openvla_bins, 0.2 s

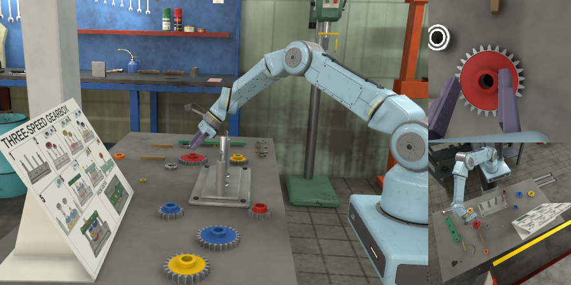R -74 2 1459, -65 75 9, -16 -25 95, 46. Base. Camera 448, 2 -96 -26

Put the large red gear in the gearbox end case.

129 142 130 128 128 128 163 128 128 128
